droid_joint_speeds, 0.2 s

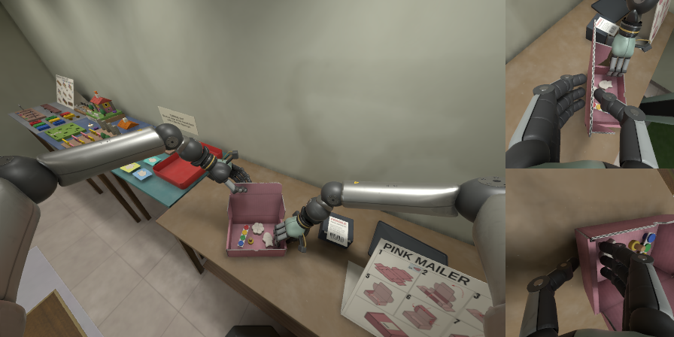R joints 83 45 -113 108 -45 -2 58, 463 -126 54, 0 37 -93, 0 93 37, 32, tips 0 -26 145, 23 23 147, 0 24 147, -23 24 147. L joints 89 41 -93 93 -49 26 152, 574 34 257, -3 -71 -71, -100 0 5, 12, tips 0 15 144, 23 -14 146, 0 -14 146, -23 -14 147. Torso joints 798. Base. Head 0 41. Camera 140 0 732, 75 0 -66, 0 -100 0

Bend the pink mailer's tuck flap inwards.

[0.00, -0.01, 0.00, 0.00, 0.00, 0.00, 0.01, 0.75, 0.000, 0.000, 0.000, 0.000, 0.000, 0.000, 0.000, 0.000, 0.000, 0.000, 0.000, 0.000, 0.00, 0.00, 0.00, 0.01, 0.00, 0.00, 0.00, 0.88, 0.000, 0.006, 0.003, 0.000, -0.007, 0.002, 0.000, -0.005, -0.001, 0.000, -0.007, 0.002, 0.000, 0.000, 0.000, 0.00, 0.00, 0.00]
